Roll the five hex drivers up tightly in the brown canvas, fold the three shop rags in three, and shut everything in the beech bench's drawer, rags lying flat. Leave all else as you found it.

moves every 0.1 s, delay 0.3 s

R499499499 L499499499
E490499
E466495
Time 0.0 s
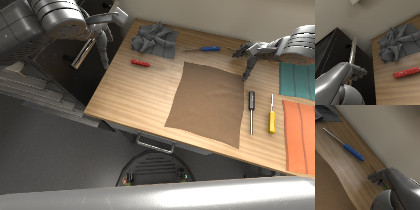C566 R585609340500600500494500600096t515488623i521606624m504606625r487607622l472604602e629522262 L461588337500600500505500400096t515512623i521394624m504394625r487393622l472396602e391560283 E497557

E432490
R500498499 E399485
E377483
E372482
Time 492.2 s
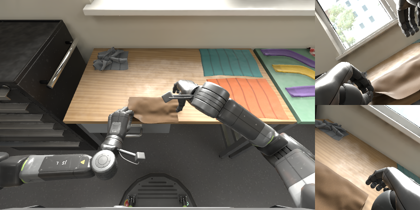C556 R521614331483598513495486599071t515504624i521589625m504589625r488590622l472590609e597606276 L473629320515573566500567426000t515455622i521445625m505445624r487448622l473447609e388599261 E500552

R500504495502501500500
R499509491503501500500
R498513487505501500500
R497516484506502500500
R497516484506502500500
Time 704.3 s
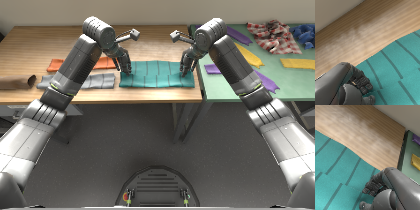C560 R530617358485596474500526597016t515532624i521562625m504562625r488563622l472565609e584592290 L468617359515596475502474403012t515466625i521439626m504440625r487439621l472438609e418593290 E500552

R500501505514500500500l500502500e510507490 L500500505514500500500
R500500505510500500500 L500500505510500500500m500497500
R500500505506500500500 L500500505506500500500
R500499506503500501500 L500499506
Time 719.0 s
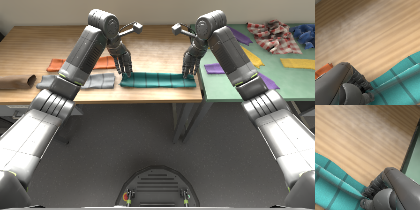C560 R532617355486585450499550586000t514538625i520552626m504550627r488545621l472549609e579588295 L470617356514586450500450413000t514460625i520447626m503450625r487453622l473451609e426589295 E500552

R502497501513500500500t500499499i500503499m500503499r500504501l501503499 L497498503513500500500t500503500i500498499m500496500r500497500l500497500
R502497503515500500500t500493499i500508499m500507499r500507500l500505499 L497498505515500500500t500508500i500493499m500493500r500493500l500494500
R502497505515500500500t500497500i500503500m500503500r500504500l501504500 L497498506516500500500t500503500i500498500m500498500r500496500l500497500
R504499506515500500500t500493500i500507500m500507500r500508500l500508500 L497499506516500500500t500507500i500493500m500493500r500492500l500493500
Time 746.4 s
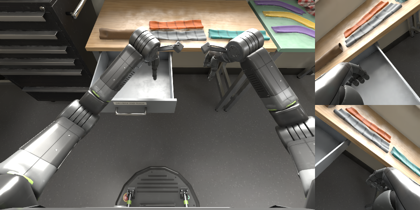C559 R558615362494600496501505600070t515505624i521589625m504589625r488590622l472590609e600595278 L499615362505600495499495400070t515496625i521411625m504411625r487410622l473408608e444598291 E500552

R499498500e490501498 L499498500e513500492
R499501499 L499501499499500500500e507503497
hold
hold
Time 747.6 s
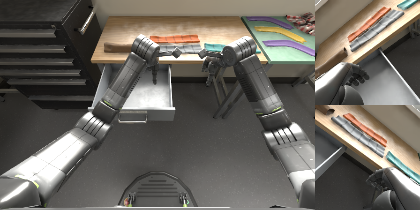C557 R558617367495600496501504600070t515505624i521589625m504589625r488590622l472590609e595600283 L499617368505600495499495400070t515496625i521411625m504411625r487410622l473408608e450603293 E500552

B557501499
B558501499
B557500498
B553500499
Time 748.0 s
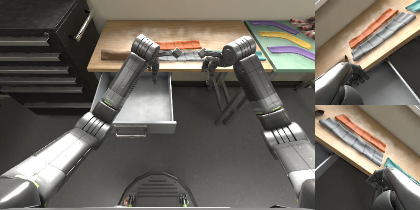C557 R558618366494600495501505600070t515505624i521589625m504589625r488590622l472590609e595600282 L499618367505600494499494400070t515496625i521411625m504411625r487410622l473408608e451603291 E500552

B547501499
R499498497 B540501499
B530500499
B519500500
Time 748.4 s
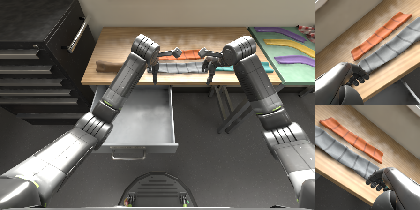C557 R558618366494600494501506600070t515505624i521589625m504589625r488590622l472590609e595600281 L499618367505600494499494400070t515496625i521411625m504411625r487410622l473408608e451603290 E500552

hold
hold
hold
R498501501 L499501501 B501500500
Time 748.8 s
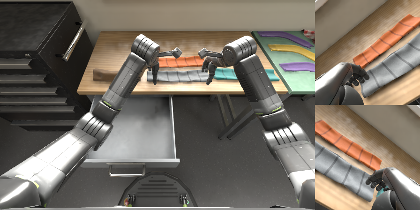C557 R558618365494600494501506600070t515505624i521589625m504589625r488590622l472590609e595600279 L499618366505600494499494400070t515496625i521411625m504411625r487410622l473408608e450603289 E500552

R498504505 L499504504e496497503
R497507507 L499507506e493496504
R495509506 L499509506e493497503
R495510505 L500510505501499500500e497499501
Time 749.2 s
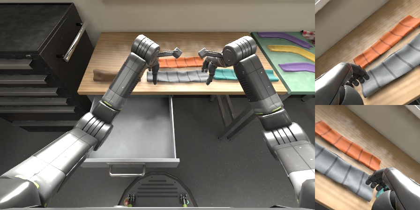C557 R558617366494600495501505600070t515505624i521589625m504589625r488590622l472590609e595600282 L499617367505600495499495400070t515496625i521411625m504411625r487410622l473408608e450603292 E500552

R495510505 L500510505
R497510505501499499500 L500510504
R497510503 L499510502500500499500
R498509500500500500500 L499509500
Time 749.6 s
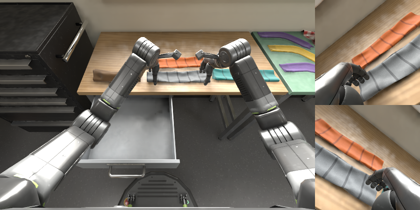C557 R557622369494600494501506600070t515505624i521589625m504589625r488590622l472590609e593601282 L499622370505600495499495400070t515496625i521411625m504411625r487410622l473408608e448602292 E500552

R499506498 L499507498
R499505497 L499506497
R499505497 L499506497
R499504498 L499504498
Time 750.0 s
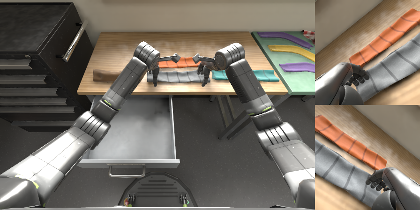C557 R556627370495600494500506600070t515505624i521589625m504589625r488590622l472590609e592602281 L499627371505600495500495400070t515496625i521411625m504411625r487410622l473408608e448603291 E500552

R499502499 L499502499
R499501499
hold
hold
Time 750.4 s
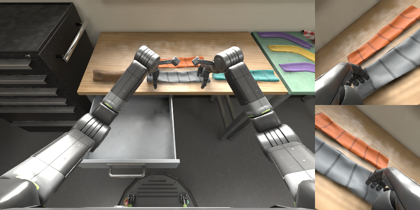C557 R556629370495600495500505600070t515505624i521589625m504589625r488590622l472590609e592603280 L499629370505600495500495400070t515496625i521411625m504411625r487410622l473408608e448604290 E500552

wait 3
R499498499 L499499499
hold
hold
R499498499
hold
L499499499
R499499499 L499500499
R499500499
R499501499 L499501499
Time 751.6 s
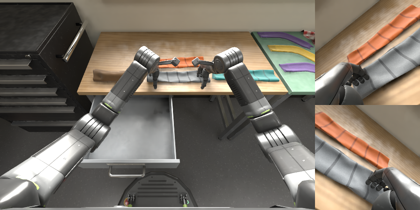C557 R556629370495600495500505600070t515505624i521589625m504589625r488590622l472590609e592603280 L499629370505600495500495400070t515496625i521411625m504411625r487410622l473408608e448605290 E500552

R499501499 L499501498
R499501497 L499501496
R499501494 L499500494
R500501490 L500501490
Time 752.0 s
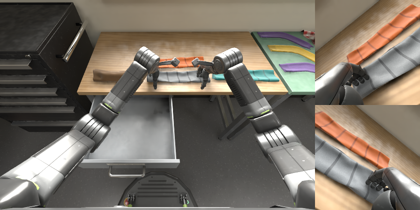C557 R556630370495600495500505600070t515505624i521589625m504589625r488590622l472590609e592604280 L499630370505600495500495400070t515496625i521411625m504411625r487410622l473408608e448605290 E500552

R500501486501500500500 L500501486501500500500
R500502483502500500500 L499501482502500500500
R500503481503500500500 L499501480504499500500m500501500
R499503481506500500500m500498501 L499502481506499500500
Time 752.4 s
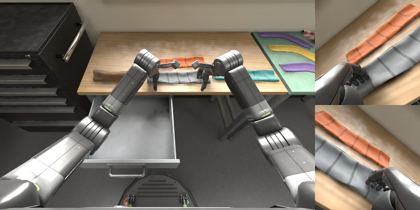C557 R556631366495600496500504600071t515505624i521589625m504590625r488590622l472590609e593605277 L499631366505600496499496400070t515496625i521411625m504410625r487410622l473408608e447607287 E500552

R499504482509500500500 L500503483509500500500
R500505483511500500500 L499504484511500500500m500502500
R500505484512500500500m500497500 L499504485513500500500
R499505485513500500500 L499504486513500500500
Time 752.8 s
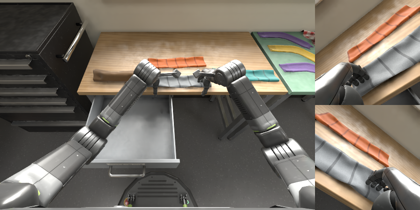C557 R556632360495600505500495600071t515505624i521589625m504591625r488590622l472590609e598609269 L499632359505600505500505400070t515496625i521411625m504410625r487410622l473408608e443613281 E500552

R499506485513500500500m500497500 L500505486513500500500
R499505487511500500500m500497500 L499504488512500500500
R499504489509500500500 L499504490510500500500
R499503493506500500500 L499503493507500500500
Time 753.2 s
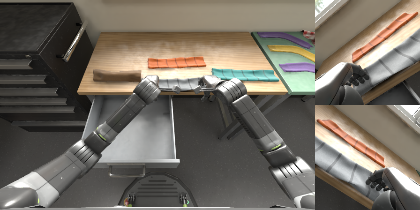C557 R556634354495597524500476597070t515505624i521589625m504590625r488590622l472590609e601614256 L499634354505597524500524403070t515496625i521411625m504411625r487410622l473408608e439620272 E500552

R500503496504500500500 L500502495504500500500m500499500
hold
hold
hold
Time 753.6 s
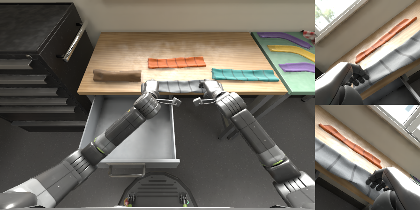C557 R556635352495594534500466594070t515505624i521589625m504589625r488590622l472590609e602616249 L499635352505594535500535406070t515496625i521411625m504411625r487410622l473408608e436622266 E500552

R499502499503500500500t500503501i500498500m500497500r500499500l500499500 L499500500503500500500t500499500i500502500m500502500r500502500l500502501
R499502499506500500500t501505501m500499500r500494500l500495500 L499501500506500500500t500498500m500501500r500505500l500505501
R499502499507500500500t501510500i500496500m500498500l500496500 L499502500507500500500t500492500i500505500m500502500r500506500l500506501
R499502500507500500500t500504500i500496500m500495500r500497500l499500499 L499501500507500500500t500497500i500505500m500505500r500503500
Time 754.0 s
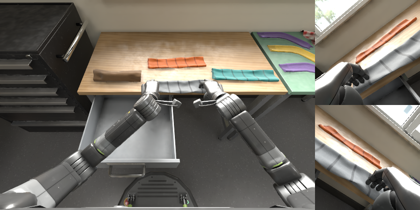C557 R556635352495593536500464593069t515505624i521589625m504589625r488590622l473589609e602616247 L499635352505593536500536407070t515496625i521411625m504411625r487411622l473409608e436623266 E500552

R499501500507500500500t500502500i500495500r500497500l499503498 L499501500507500500500t500496500i500505500m500505500r500502500l499502500
R499501500507500500500t500502500i500495500m500495500r500495500l499504498 L499501500508500500500t500497500i500505500m500505500r500504500l500503500
R500501500507500500500t500503500i500495500m500495500l499504498 L499501500508500500500t500496500m500505500l500503500
R500501500507500500500t500504500i500495500m500495500r500495500l499501498 L499501500507500500500t500496500i500505500m500505500r500505500l500504500
